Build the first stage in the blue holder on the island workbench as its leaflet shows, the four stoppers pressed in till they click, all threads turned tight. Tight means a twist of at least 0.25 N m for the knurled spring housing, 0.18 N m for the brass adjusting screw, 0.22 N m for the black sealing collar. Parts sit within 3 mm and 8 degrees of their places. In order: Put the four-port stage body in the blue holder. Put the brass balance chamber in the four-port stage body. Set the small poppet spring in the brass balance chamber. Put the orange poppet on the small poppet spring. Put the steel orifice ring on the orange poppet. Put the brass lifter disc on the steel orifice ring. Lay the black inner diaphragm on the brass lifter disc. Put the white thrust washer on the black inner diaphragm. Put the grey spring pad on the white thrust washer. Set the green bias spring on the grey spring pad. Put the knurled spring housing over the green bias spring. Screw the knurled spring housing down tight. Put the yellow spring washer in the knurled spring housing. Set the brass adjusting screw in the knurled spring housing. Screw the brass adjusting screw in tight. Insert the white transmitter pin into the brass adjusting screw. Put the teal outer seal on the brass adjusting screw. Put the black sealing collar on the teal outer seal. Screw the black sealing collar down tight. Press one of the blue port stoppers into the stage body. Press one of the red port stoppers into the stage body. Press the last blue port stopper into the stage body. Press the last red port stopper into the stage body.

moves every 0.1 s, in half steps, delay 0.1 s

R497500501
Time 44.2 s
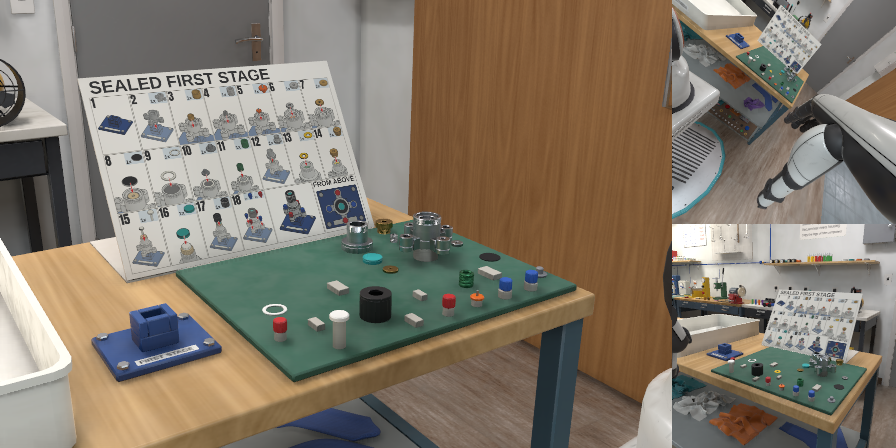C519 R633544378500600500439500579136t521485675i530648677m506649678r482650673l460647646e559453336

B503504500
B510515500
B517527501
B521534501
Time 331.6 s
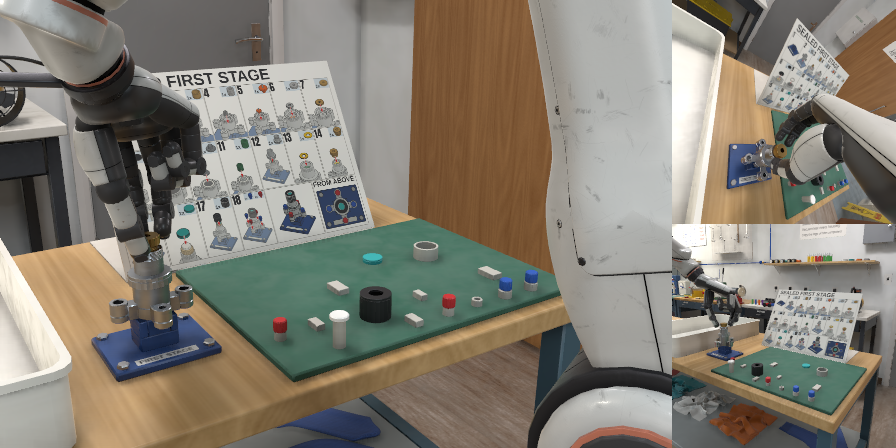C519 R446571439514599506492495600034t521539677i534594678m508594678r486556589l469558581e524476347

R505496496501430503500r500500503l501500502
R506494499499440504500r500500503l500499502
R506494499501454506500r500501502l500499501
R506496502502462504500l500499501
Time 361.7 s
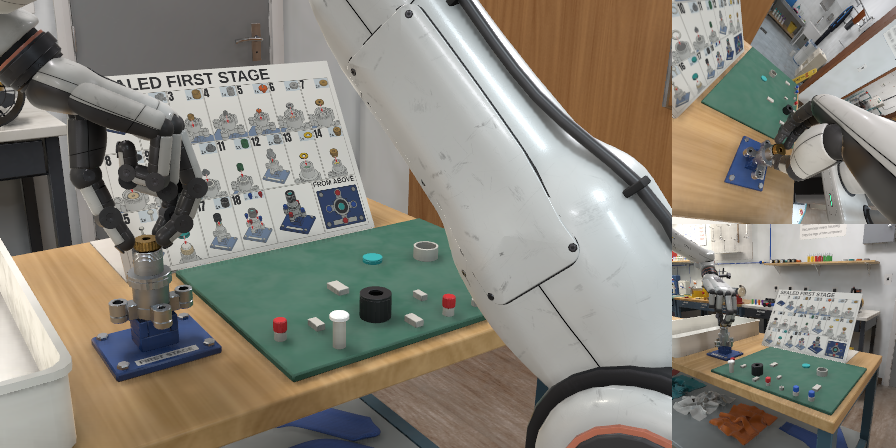C519 R445571439510599490592495539019t521546676i533587678m509587678r486561581l469559574e494495368

R504498498500488500500t500499500i500501500m500501500r501499501l500500501
R504498498500464500500t500499500i500502500m500502501
R502498497500438500500t499498500i500502500m500503501r500500501
R502498497502422501500i500503500m500503500
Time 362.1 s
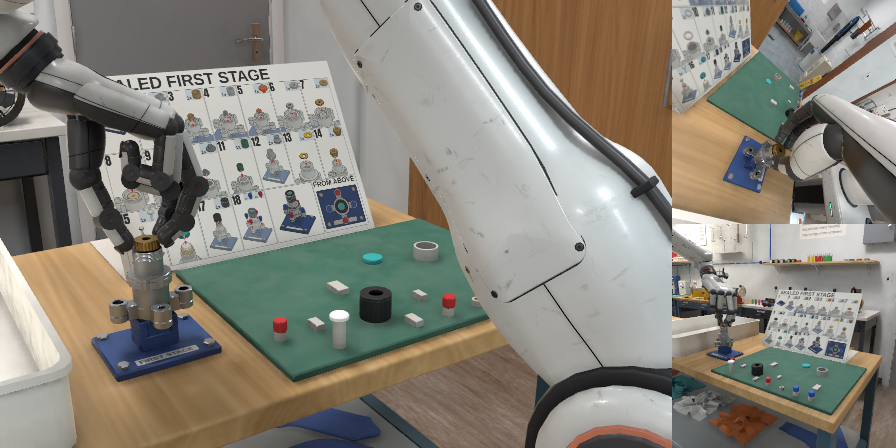C519 R446571439511599491586494550022t522544677i533588677m509588678r486560581l469559574e497492365

R502496497502416501500t500496500i500505500m500505500
R502496494502414501500t500495500r500499503l501497504
R502496494502414504500r500495505l500499504
R503496495502416504500t500498500r500496506l501498507
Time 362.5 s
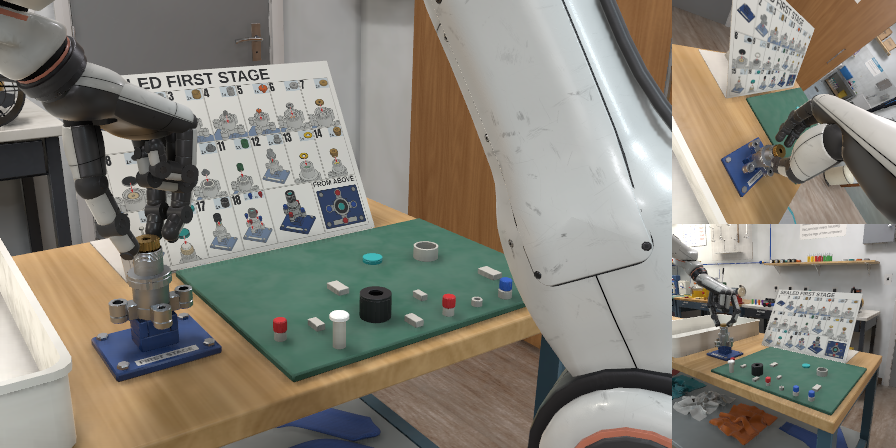C519 R446571439515599498542495591032t521540677i533593677m509593678r486560582l469558575e511481354

R506496494502416504500r500498505l501499506
R504496493502418504500t500501500r500500503l501498504
R505496496499422504500i501501501r500500503l500500502
R505496496499432504500r500500503l500500502
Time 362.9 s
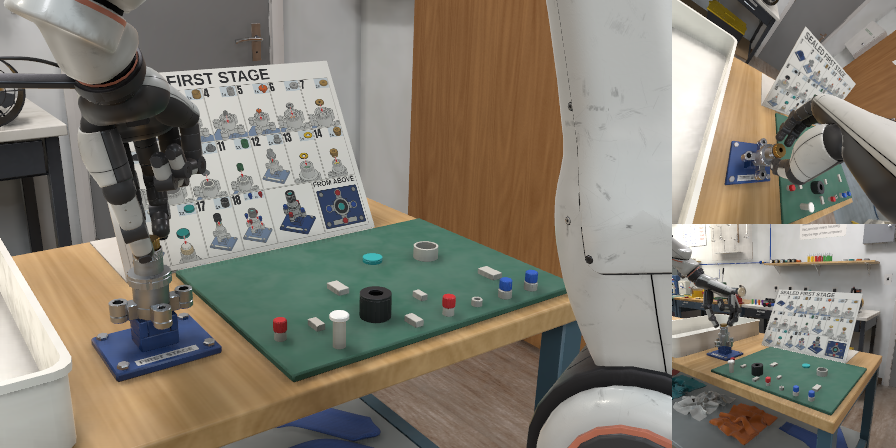C519 R446572439513599507481496598034t521538677i533593677m509594678r486556590l470556583e528475344

R506494499502444504500
R503496499502456504500r500501502
R504496501501462503500
R504498501499466502500
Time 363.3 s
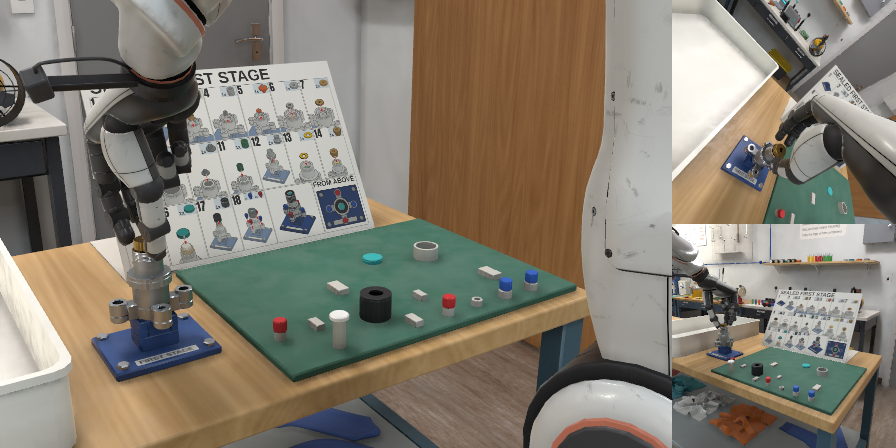C519 R446571438508599512441496581034t521539677i534594678m509594678r486556593l469556585e536474340

R504496501501470503500
R503496502501472503500
R503496502499474502500
R503498499499472502500
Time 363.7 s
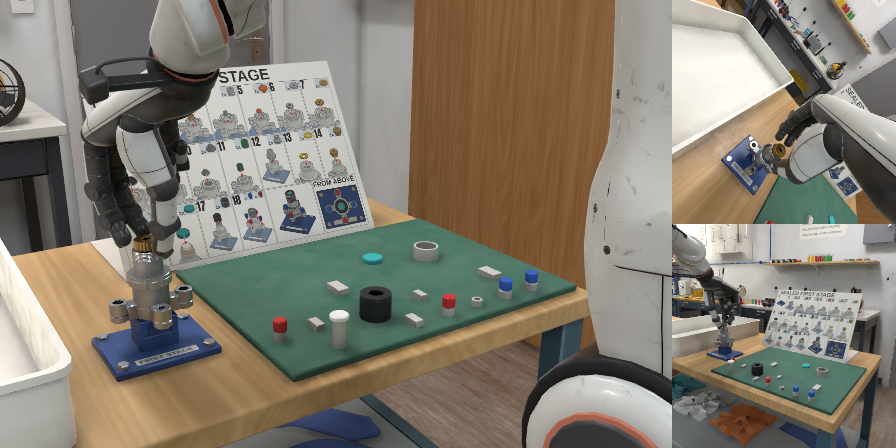C519 R446571438505599514422495562034t521539677i534594678m509594678r486557593l469556585e537474340

R503498499499472502500
R504498501499470502500
R503498499499468502500
R503498499499464502500
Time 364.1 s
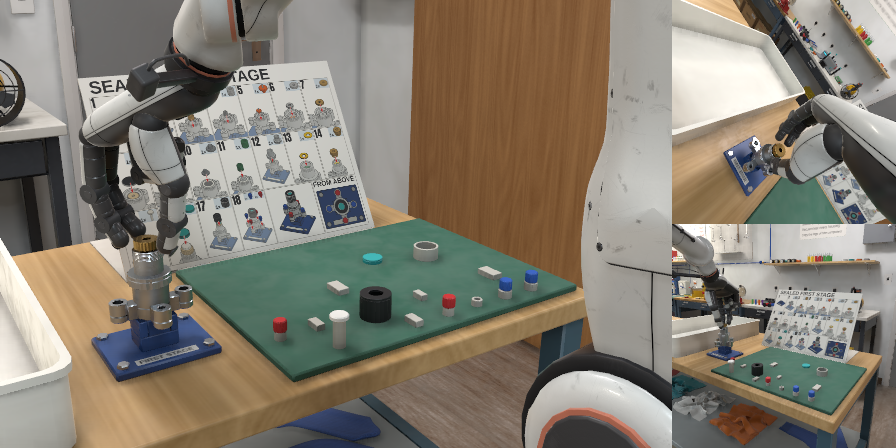C519 R446571438502599514410495543034t521539677i534594678m509594678r486557593l469556585e536474342

R502498501499462502500
R503498502497454501500
R504500501497448501500
R503500502499442502500
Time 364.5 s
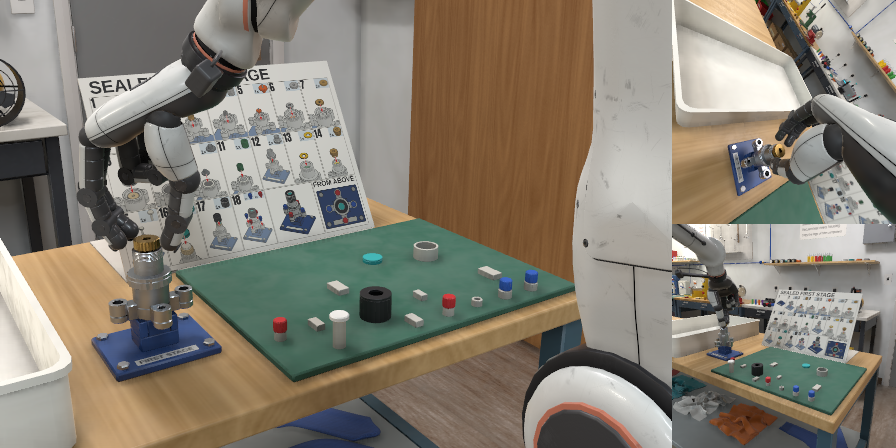C519 R446571438498599514402495518034t521539677i534594678m509594678r486557593l469556585e534475346

R503498502497436501500
R503500502498428499500
R503500502497424498500t500502500i500497500m500498500
R503500502497420498500t500506500i500493500m500495500
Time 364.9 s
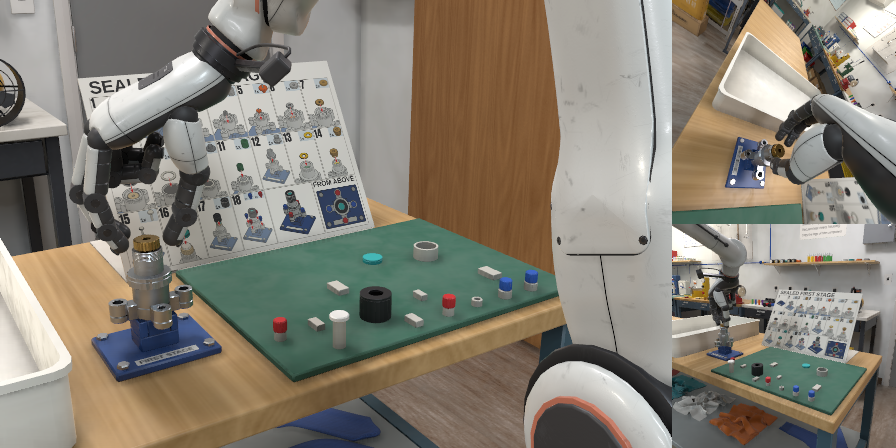C519 R446571439491599512405495470034t521539677i534594678m509594678r486557593l469556585e529478358

R505500503497420498500m500495500
R503502502497440498500t500505500i500495500m500495500
R502502501495466497500t500504499i499497499m500498499l501500499
R501500498495486497500t501509497i499495498m500497498r499501496l501500496
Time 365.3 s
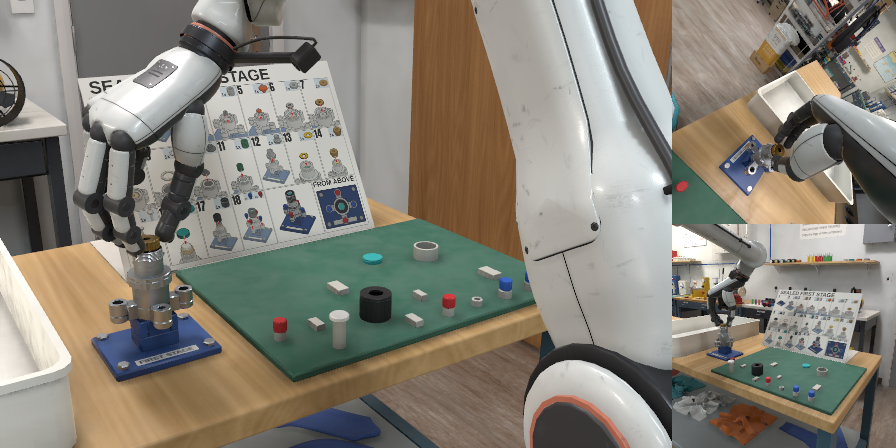C519 R446571439486599506434495425023t521544677i534588679m509588678r486557593l469556585e521486374

R501500498t501511497i499495498m500497498r500500496
Rr500500496l501501496
Rt501513496i499494498m500496499r500500496l501501496
Rr500500496
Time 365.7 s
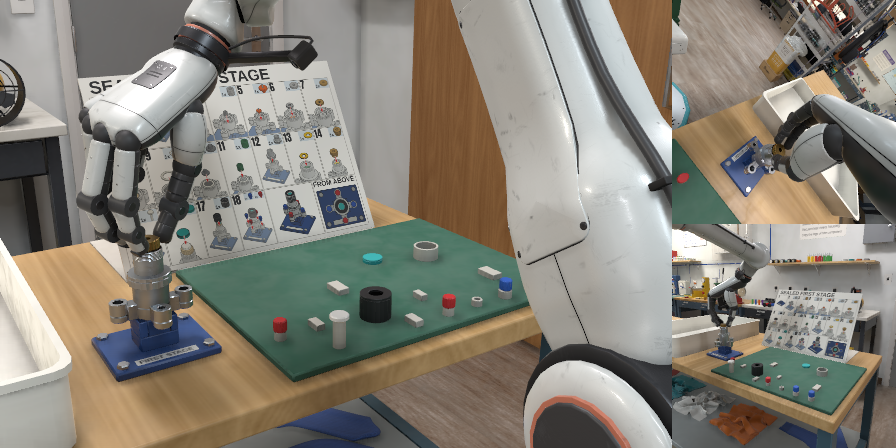C519 R447571439487599503439494421020t521546676i534586678m509586677r486557589l470556580e519488377

R501498498500506500500t501513496i499493498m500496499r500501496l500501497
R502498497500514500500r500501496l500501497
R501498496501534498500r499501496l500501497
R501498496502556501500t502513497r499501496l500501497
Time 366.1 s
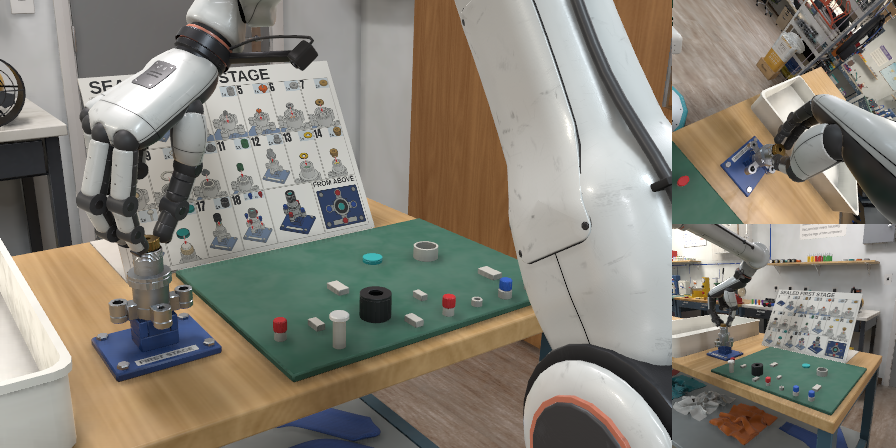C519 R447571439488599503433494426019t521546676i534586678m509586677r486558584l470558575e521486374

R501498496502568501500
R501498496502570501500t503512497i499495499r500502498l500501498
R501498496502568501500t503511497
R501498496503566502500t503510497i499496499m500497499r500502499
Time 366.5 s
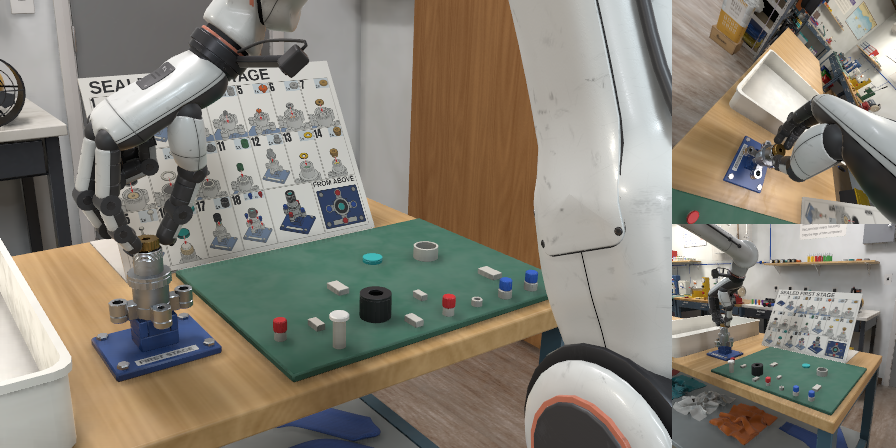C519 R446571439491599508408495460019t520546676i534585678m509586677r486559580l469559573e527480363

R499498497503560502500t504509498i499497499r499502499
R499498497503556502500t504508498i499498499m500497499
R499498497504550501500
R499498497504546501500t505508498m500498499
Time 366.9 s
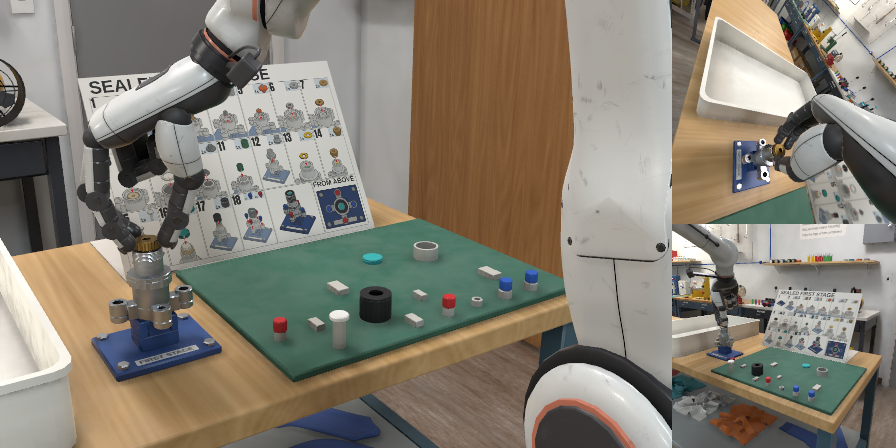C519 R446571439496599511400495505019t519545676i534586678m509586677r485561579l469559572e532476350

R499498497502540501500
R500498500502536501500t505510498m500496499
R500498500503532499500t504511497i499496499m499494498
R500498500503530499500t504512497
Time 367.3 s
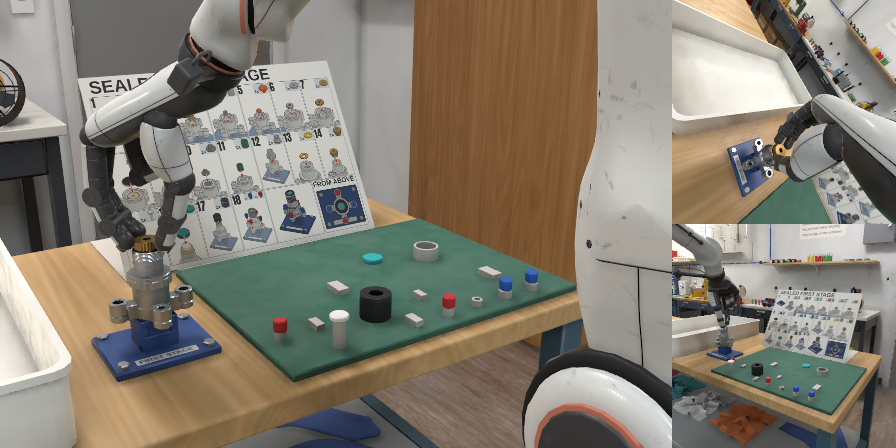C519 R446571438500599512408495538019t521545676i534586678m509586677r485561579l469559572e536474342

R498498499503528499500t504511497i499495499m500496498
R498498499502526501500
R498498499500524500500
R500500500501522498500t505510498i499497499m500497499
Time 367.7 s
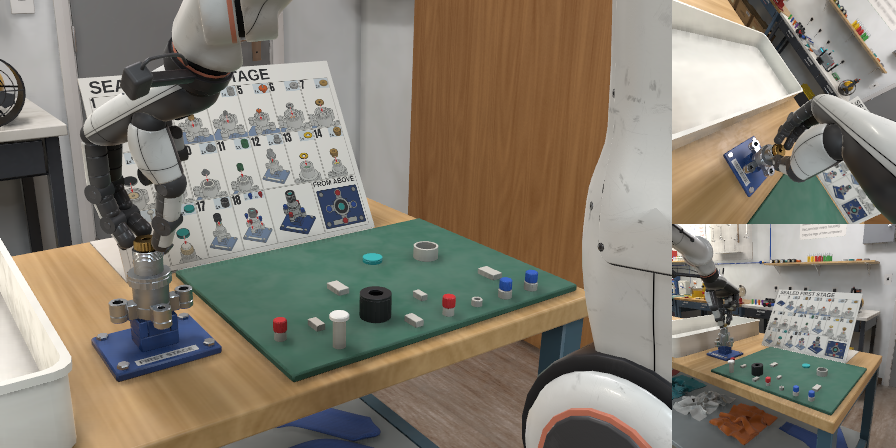C519 R446571438502599513416495554019t520545676i534585678m509586677r485561579l469559572e537474340

R500500500501522498500
R500498500501524498500t505509498
R500500500500526500500
R500500500500526500500t505508498i499498499
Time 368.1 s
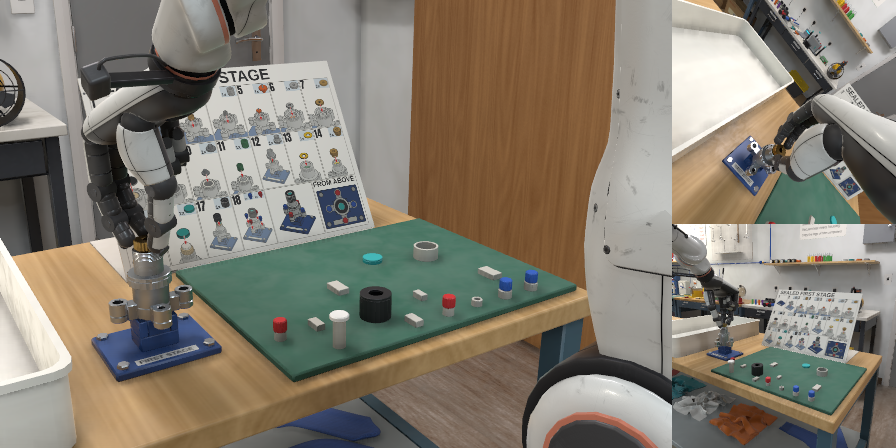C519 R446571438505599512427495568019t521546676i534585678m509587677r485561579l469559572e537474339

R502500501501528498500
R502500501501530498500t502508498
R502500501500536500500t501509498m499495498
R499500502500542500500t501510497i499496499
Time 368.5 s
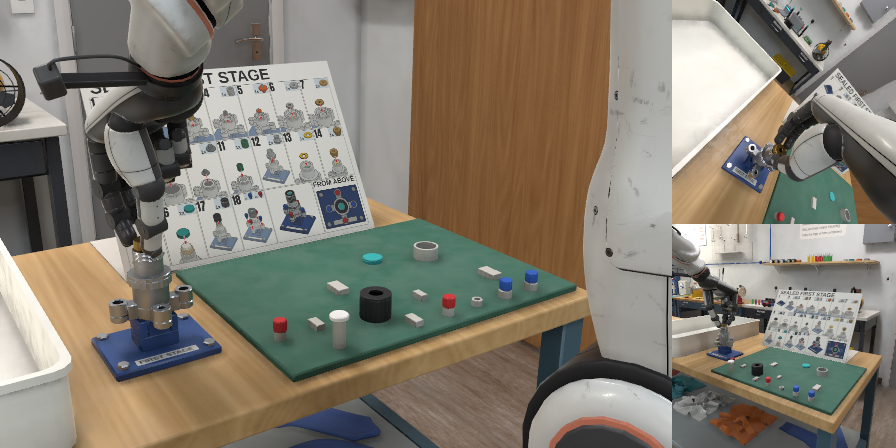C519 R446571438507599511442495582019t523546676i533585677m509587677r485561579l469559572e536474340

R499500502501552498500m500494497
R501500503501562498500m500494498
R501500503501568498500t504511497
R501502503499572497500t504512497
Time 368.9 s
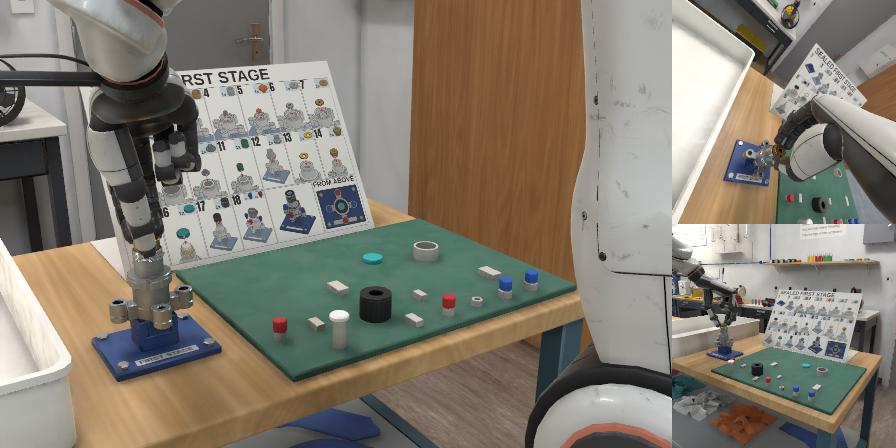C519 R446571438510599508477495597018t521546676i533585678m509586676r485561579l469559572e531475343

R501502503499572497500m500496499
R501504503497572498500t504511497m500497499
R502504504497570498500
R502506504497572498500t503505499i500499500m500499499
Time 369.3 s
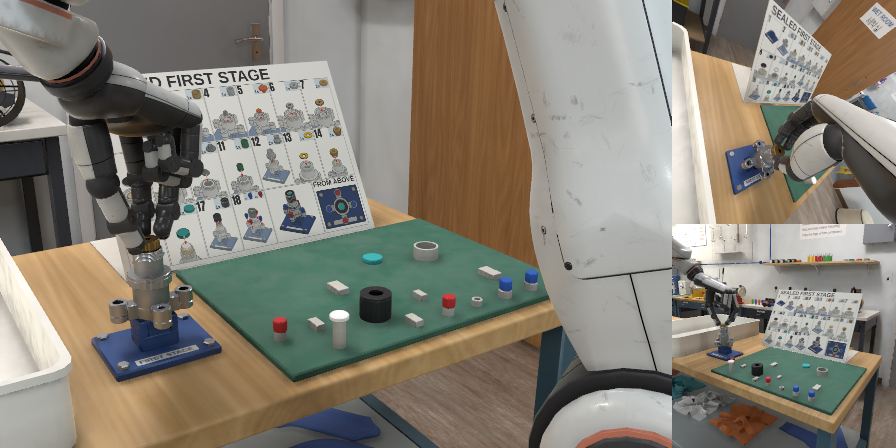C519 R446570439512599502530494595016t521547676i533584677m509585676r485561579l469559572e517479350

R502508504498572496500t503503500i500501501r500499502l501499502
R505508503497572498500m500499500r500499503l501499503
R505508503497570498500r500499504l501499503
R505506503497568498500i500499499l501499502
